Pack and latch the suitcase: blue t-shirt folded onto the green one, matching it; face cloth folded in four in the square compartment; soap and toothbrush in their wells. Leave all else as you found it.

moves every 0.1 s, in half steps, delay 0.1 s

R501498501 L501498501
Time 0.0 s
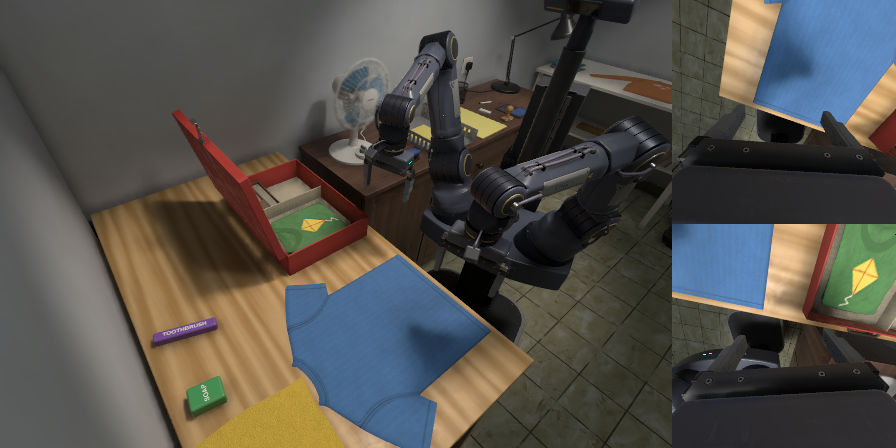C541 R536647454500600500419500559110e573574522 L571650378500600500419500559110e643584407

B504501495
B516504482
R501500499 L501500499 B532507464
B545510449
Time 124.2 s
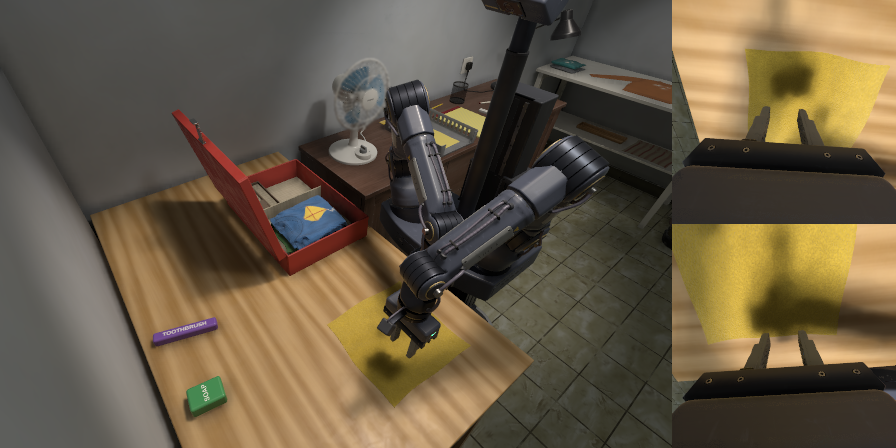C541 R558688395498600498441500580040e544587461 L537683358497600498440500580039e603584387

R518508484503502497500 L417512508503502497500
R514512488 L435518506503502497500
R508516491 L456526503501502499500
R505520494 L472540501
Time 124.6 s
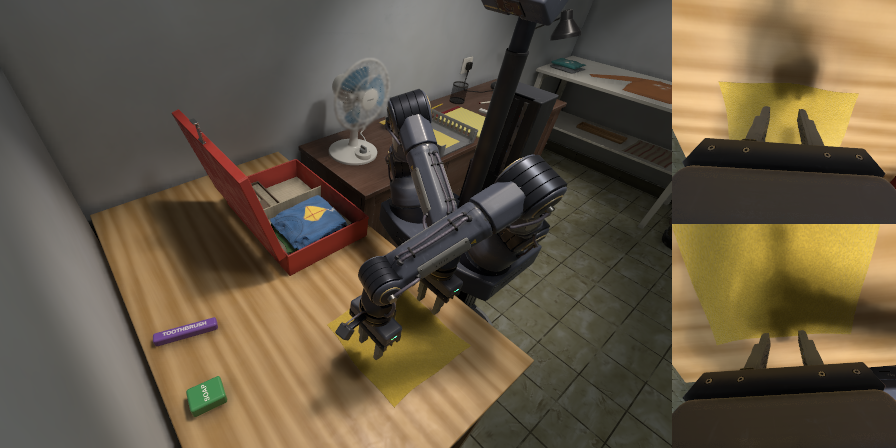C541 R562690391500600500441500581040e545590456 L521687359500600500441500581039e588592384

R503516497 L485538502
L496518502
R500500503
hold
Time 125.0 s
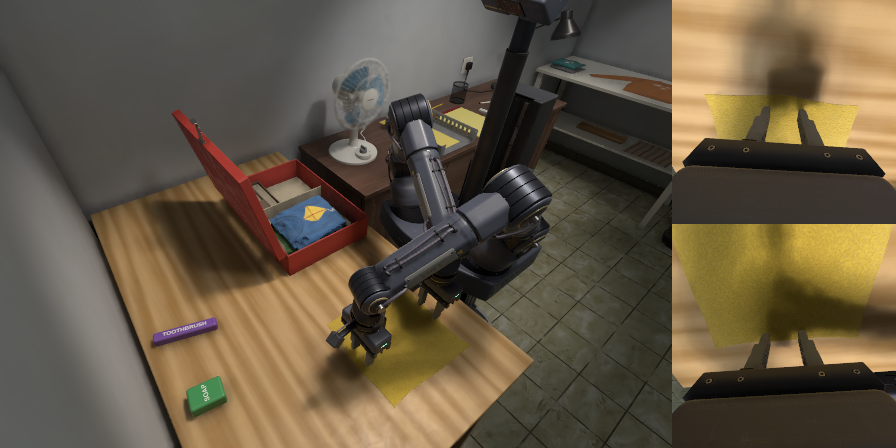C541 R562693390499600500442500581040e545592454 L518693359500600500441500581039e582596383

hold
R500510503 L500510503
R500522503 L500520503
R500524503 L500524503
R501518501 L499518501
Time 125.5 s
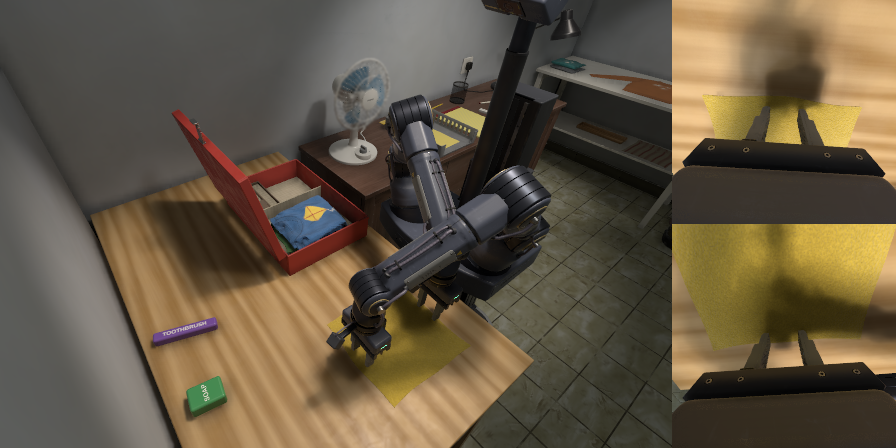C541 R562695390499600500442500581040e545593453 L518695359500600500442500581039e582597383

R500516503 L500514503
R500512503 L500512503
hold
hold
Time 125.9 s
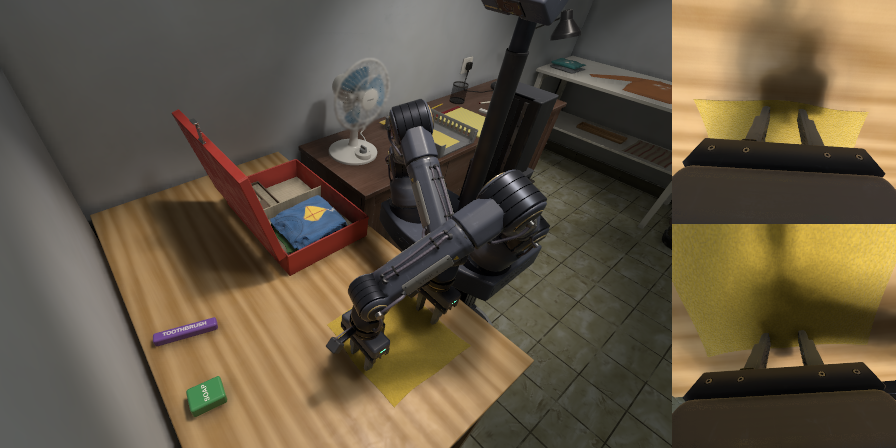C541 R562699390499600500442500581040e546594452 L518699359500600500441500581039e580598382

R501504501500500500495 L501502501500500500496
hold
L501502501500500500496
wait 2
R500504503
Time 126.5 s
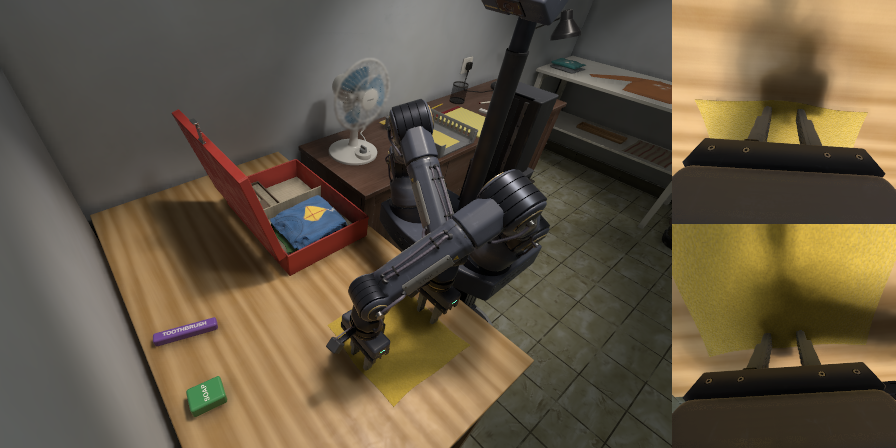C541 R562699390500600500442500581035e546595452 L518699359500600500441500581036e580598382

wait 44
R500504503500500500495 L500502503501500499494
hold
R500504503500500500495 L501502501500500500500
hold
hold
